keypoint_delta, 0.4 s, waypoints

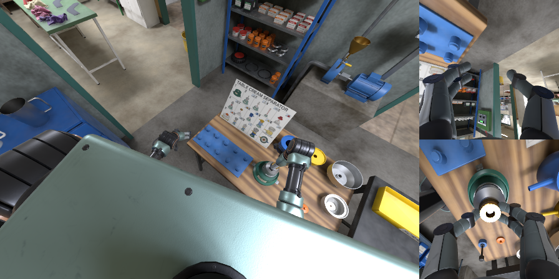R 356 730 215, 2 100 0, 86 -2 52, 28, tips 0 -23 144, 12 23 146, -12 23 146. L -175 767 433, 7 80 60, -99 0 12, 63, tips 0 41 146, 12 -39 147, -12 -39 147. Base. Camera 904, 0 89 45, 100 0 0

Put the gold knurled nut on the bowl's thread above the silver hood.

R500502504510500533489500458t500517494i500486496m500486496 L500500500496500501505500500t500500500i500500500m500500500 B500500500
